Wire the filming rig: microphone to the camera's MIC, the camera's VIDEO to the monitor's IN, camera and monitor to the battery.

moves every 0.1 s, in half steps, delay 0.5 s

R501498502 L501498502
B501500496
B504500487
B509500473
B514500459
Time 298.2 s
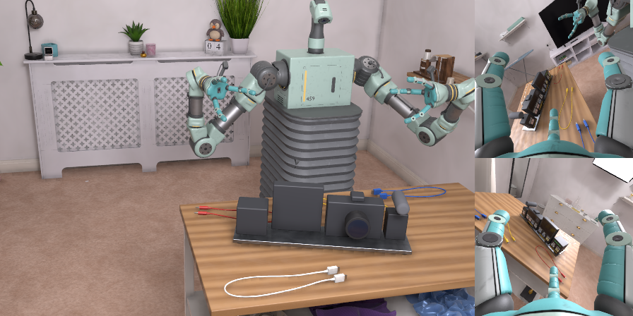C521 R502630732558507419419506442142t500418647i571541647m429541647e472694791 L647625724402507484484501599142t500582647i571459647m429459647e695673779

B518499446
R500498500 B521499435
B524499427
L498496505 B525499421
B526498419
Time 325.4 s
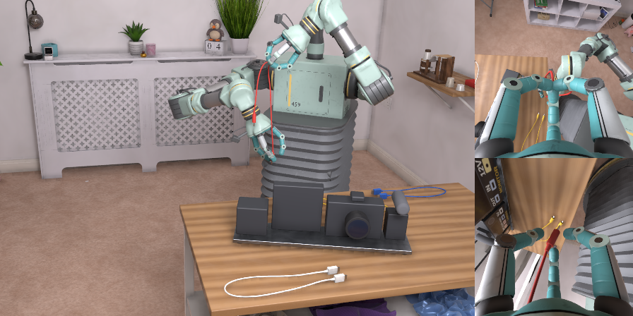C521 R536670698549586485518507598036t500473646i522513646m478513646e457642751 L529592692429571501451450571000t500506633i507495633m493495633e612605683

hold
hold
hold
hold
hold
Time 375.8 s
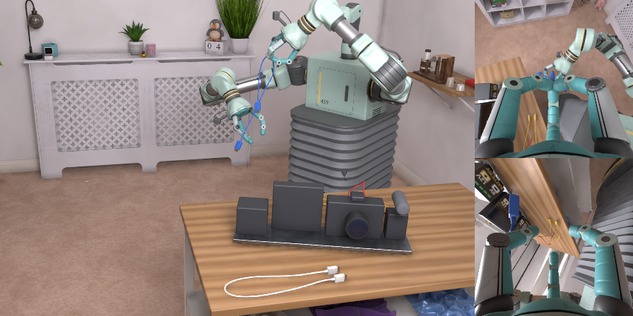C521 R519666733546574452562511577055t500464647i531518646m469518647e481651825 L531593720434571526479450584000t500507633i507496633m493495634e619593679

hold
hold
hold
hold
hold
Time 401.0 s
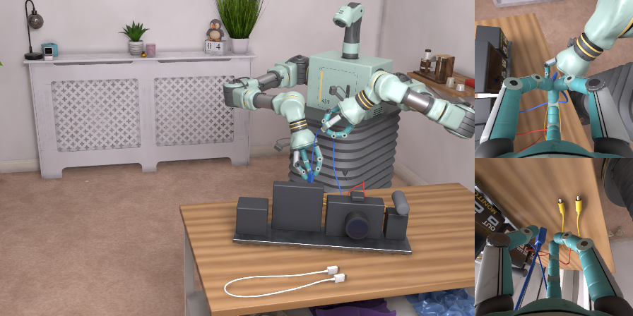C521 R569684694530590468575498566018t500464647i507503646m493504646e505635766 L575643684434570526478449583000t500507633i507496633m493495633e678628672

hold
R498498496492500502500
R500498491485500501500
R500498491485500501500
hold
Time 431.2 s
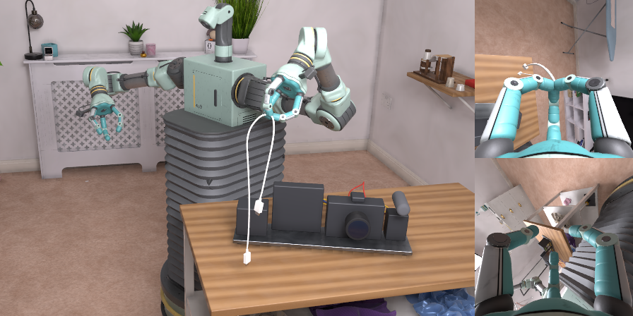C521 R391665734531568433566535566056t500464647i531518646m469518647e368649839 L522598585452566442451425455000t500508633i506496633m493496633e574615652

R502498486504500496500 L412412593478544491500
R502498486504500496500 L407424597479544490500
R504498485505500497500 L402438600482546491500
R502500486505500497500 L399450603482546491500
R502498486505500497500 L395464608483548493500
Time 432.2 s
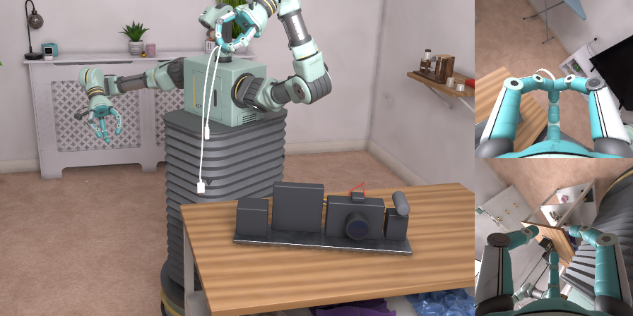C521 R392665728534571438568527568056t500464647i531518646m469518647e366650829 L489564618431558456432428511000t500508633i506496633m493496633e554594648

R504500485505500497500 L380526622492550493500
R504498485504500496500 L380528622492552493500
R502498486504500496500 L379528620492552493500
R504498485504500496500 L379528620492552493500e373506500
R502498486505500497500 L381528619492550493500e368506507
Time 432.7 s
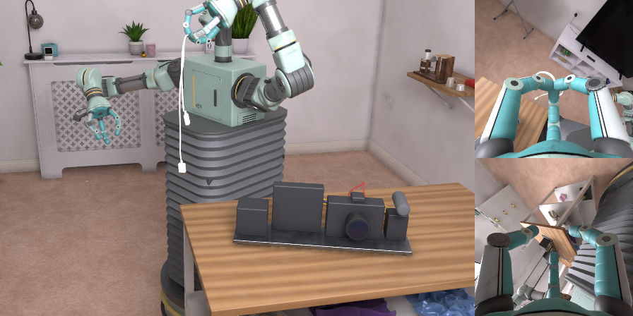C521 R392666725537572441568523570056t500464647i531518646m469518647e365650824 L466564640423559475436434539000t500508633i506496633m493496633e540591645

R504498485505500497500 L382528618492550493500
R503498487505500497500 L387528614492548493500
R505498487504500496500 L392526607493546495500
R503498487 L403522597493542495500
R504498489503500496500 L412520588495538494500
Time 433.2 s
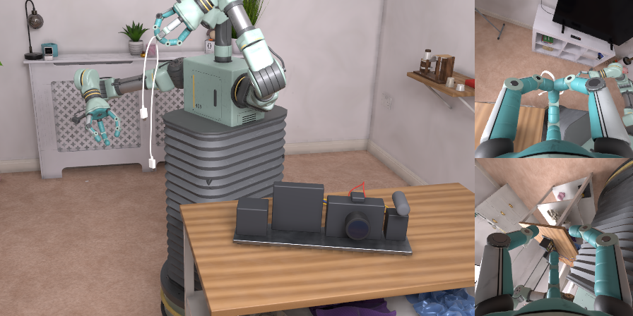C521 R392666722538573443569519570056t500464647i531518646m469518647e364650819 L442570664422563498450440562000t500508633i506496633m493496633e518591645

R504498489504500498500 L423518578496532496500e409504536
R503498492 L430516570496528496500
R503498492502500499500 L441514561496524497500
R504498494502500499500 L450510552496522497500
L460508542497518499500
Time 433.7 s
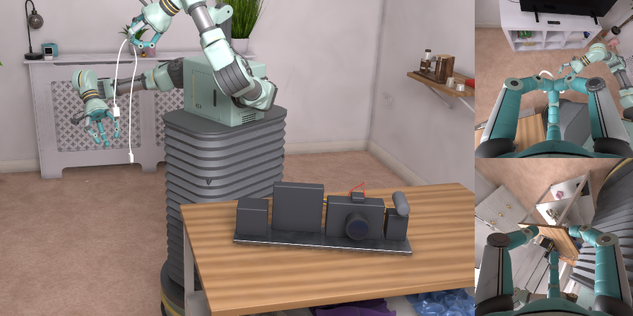C521 R393666719540574446569515571056t500464647i531518646m469518647e363650815 L421575686428567518469446578000t500508633i506496633m493496633e496591650

R504496496502500499500 L469506533497514499500
L480504523498510501500
L487502515
L495500509500504500500
hold
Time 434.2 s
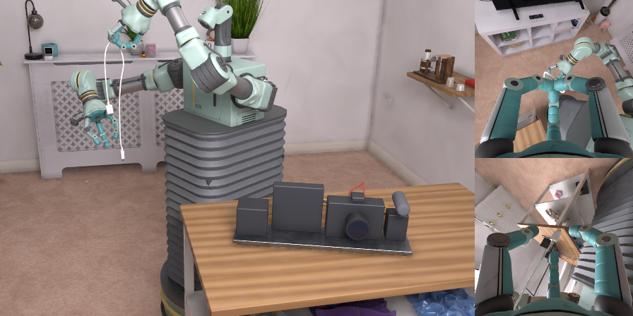C521 R393666717541574447569513571056t500464647i531518646m469518647e363650813 L407579699435570529482449584000t500508633i506496633m493496633e483591656

hold
hold
hold
hold
R504498498
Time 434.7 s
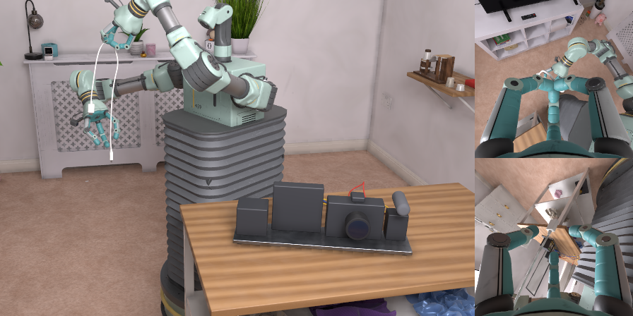C521 R393666717542574447569512571056t500464647i531518646m469518647e363650812 L403580703436570532487450585000t500508633i506496633m493496633e479591658

R505500497 L507498496
hold
hold
hold
hold
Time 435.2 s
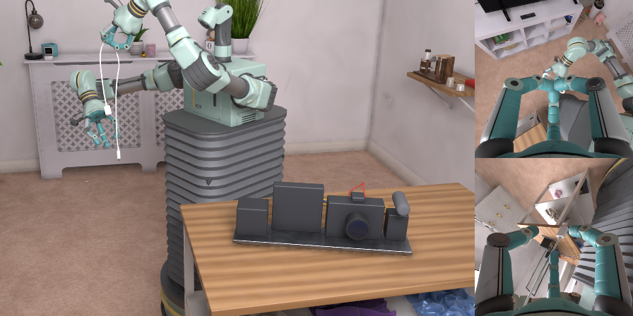C521 R393666717542574447569512571056t500464647i531518646m469518647e363650812 L403580703437571532487450585000t500508633i506496633m493496633e479591658

hold
B498502501
B492506502
B484511505
B475517508
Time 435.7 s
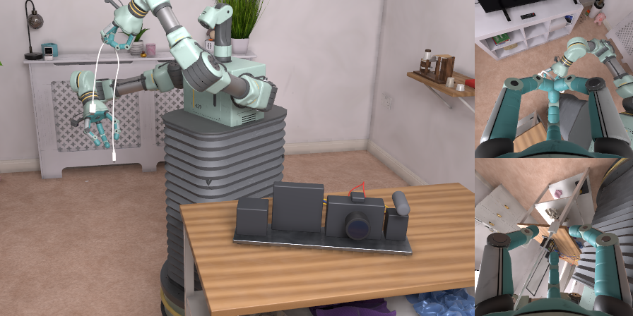C521 R393667716542574447569512571056t500464647i531518646m469518647e363650812 L404580702437570532487450585000t500508633i506496633m493496633e480591658

B467523511
B459529513
B453533515
B448537516
B444539517
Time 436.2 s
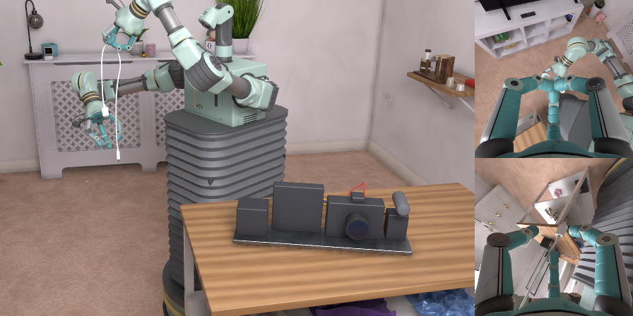C521 R398667716542574448569511572056t500464647i531518646m469518647e369650811 L408580702437571532486450585000t500508633i506496633m493496633e488591659

B441541518
B439542520
B438543520
B439542519
B441541518
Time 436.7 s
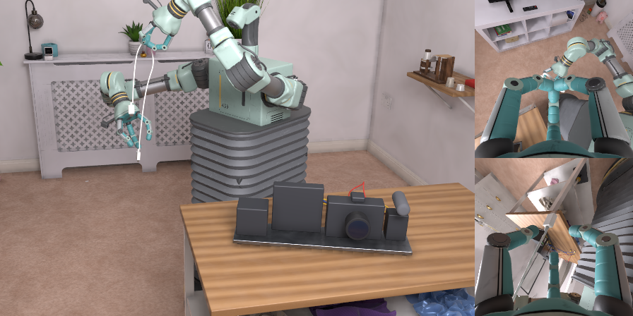C521 R428666716545574450565512575056t500464647i531518646m469518647e396650809 L440580702435570528482450585000t500508633i506496633m493496633e522591663

B445539518
B449536517
B455531515
B461527512
B469522510
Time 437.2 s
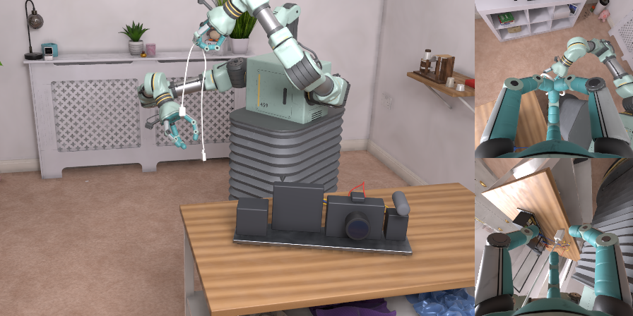C521 R469666718548574453560512579056t500464647i531518646m469518647e430650809 L481580705433570524477450583000t500508633i506496633m493496633e566591671

B477517507
R498498501 B485510505
hold
hold
hold
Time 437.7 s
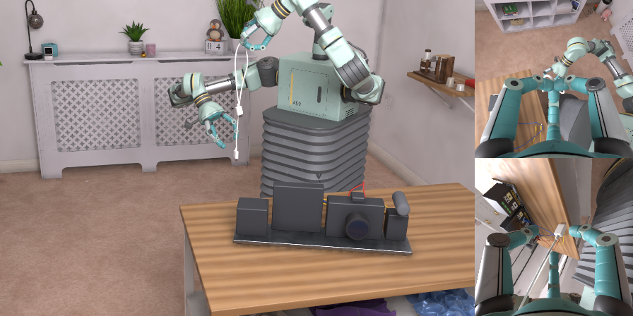C521 R500666721550574455556512582056t500464647i531518646m469518647e455650809 L513580709432570521473450582000t500508633i506496633m493496633e597591679

hold
hold
hold
hold
hold
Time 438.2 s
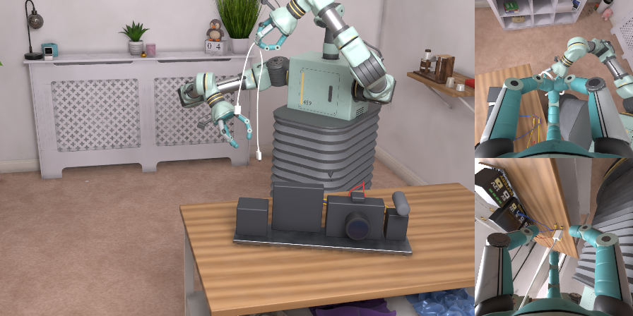C521 R506667721551574456555512583056t500464647i531518646m469518647e459650809 L519580709432570520472450582000t500508633i506496633m493496633e602591680

hold
hold
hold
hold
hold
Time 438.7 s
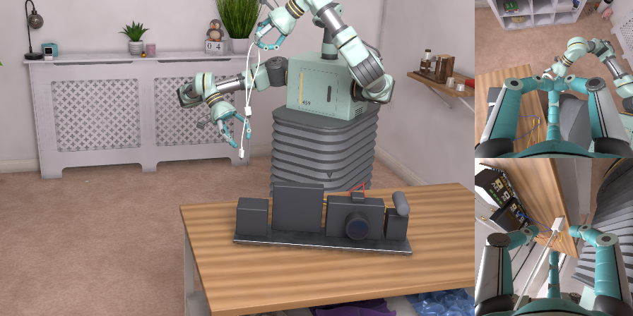C521 R506666722551574456555512583056t500464647i531518646m469518647e459650810 L520580710432570520472450582000t500508633i506496633m493496633e602591680

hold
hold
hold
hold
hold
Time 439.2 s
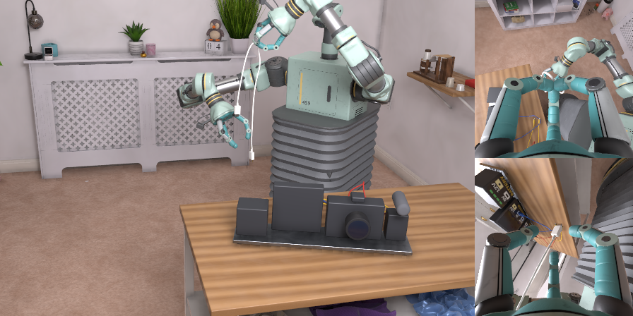C521 R506666722551574456555512583056t500464647i531518646m469518647e459650810 L519580710432570520472450582000t500508633i506496633m493496633e602591680

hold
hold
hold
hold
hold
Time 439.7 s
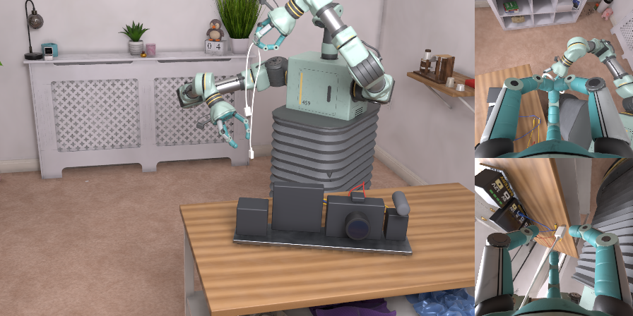C521 R506666722551574456555512583056t500464647i531518646m469518647e459650810 L519580710432570520472450582000t500508633i506496633m493496633e602591680

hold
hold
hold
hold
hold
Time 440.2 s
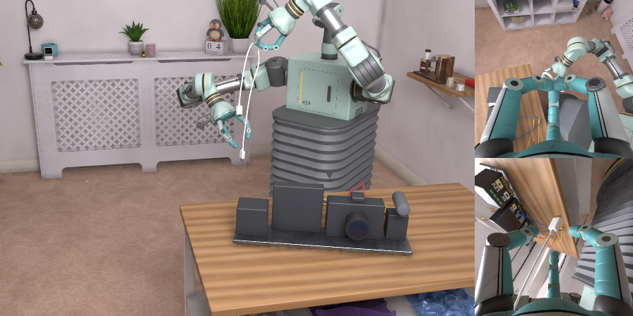C521 R506666722551574456555512583056t500464647i531518646m469518647e459650810 L519580710432570520472450582000t500508633i506496633m493496633e602591680

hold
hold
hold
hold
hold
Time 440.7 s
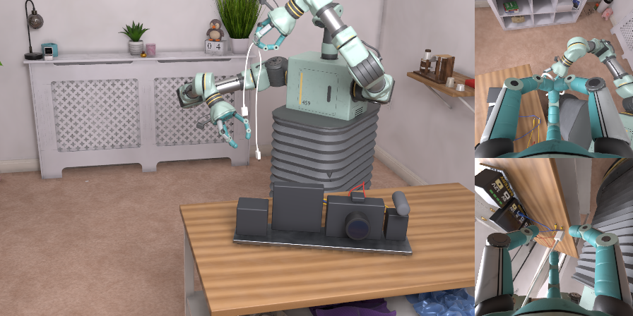C521 R506666722551574456555512583056t500464647i531518646m469518647e459650810 L519580710432570520472450582000t500508633i506496633m493496633e602591680

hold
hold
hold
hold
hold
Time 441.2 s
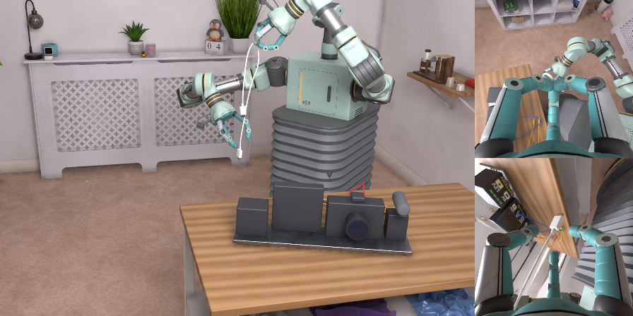C521 R506666722551574456555512583056t500464647i531518646m469518647e459650810 L519580710432570520472450582000t500508633i506496633m493496633e602591680

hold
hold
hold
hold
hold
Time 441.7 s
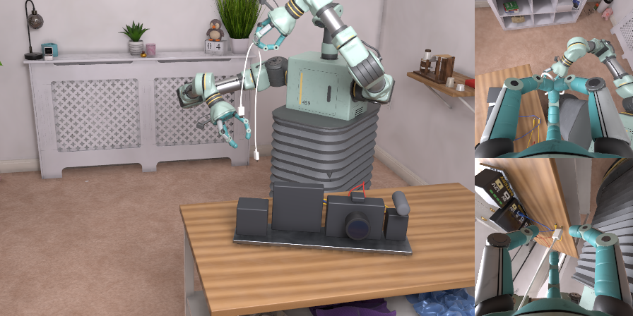C521 R506666722551574456555512583056t500464647i531518646m469518647e459650810 L519580710432570520472450582000t500508633i506496633m493496633e602591680

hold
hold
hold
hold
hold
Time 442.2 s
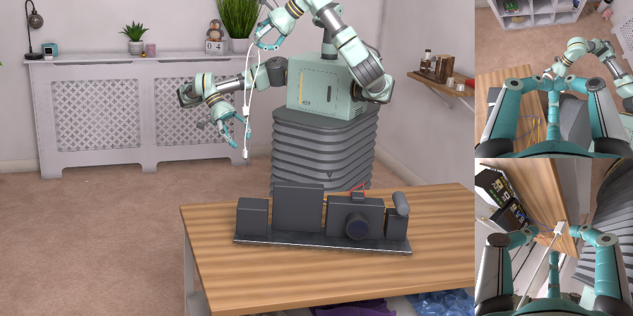C521 R506666722551574456555512583056t500464647i531518646m469518647e459650810 L519580710432570520472450582000t500508633i506496633m493496633e602591680

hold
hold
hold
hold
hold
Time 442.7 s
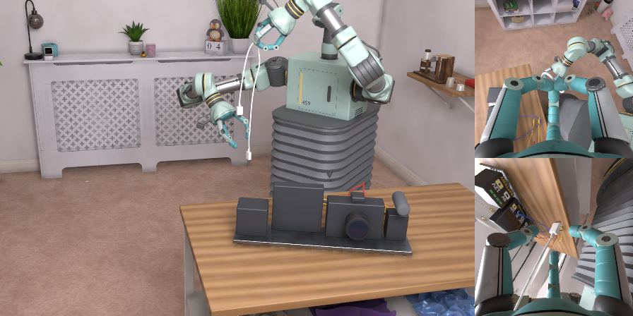C521 R506666722551574456555512583056t500464647i531518646m469518647e459650810 L519580710432570520472450582000t500508633i506496633m493496633e602591680

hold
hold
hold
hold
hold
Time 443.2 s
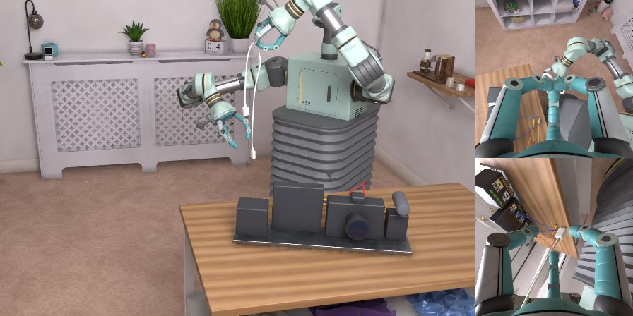C521 R506666722551574456555512583056t500464647i531518646m469518647e459650810 L519580710432570520472450582000t500508633i506496633m493496633e602591680

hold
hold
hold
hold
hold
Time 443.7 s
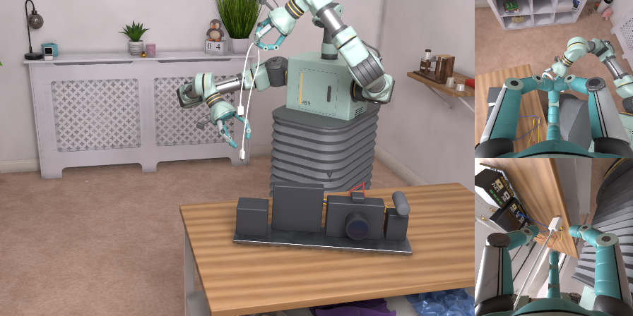C521 R506666722551574456555512583056t500464647i531518646m469518647e459650810 L519580710432570520472450582000t500508633i506496633m493496633e602591680

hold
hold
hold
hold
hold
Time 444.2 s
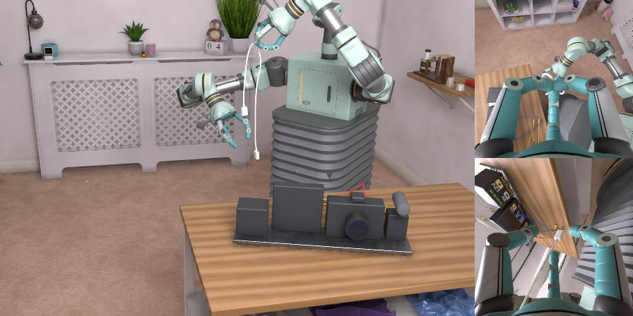C521 R506666722551574456555512583056t500464647i531518646m469518647e459650810 L519580710432570520472450582000t500508633i506496633m493496633e602591680

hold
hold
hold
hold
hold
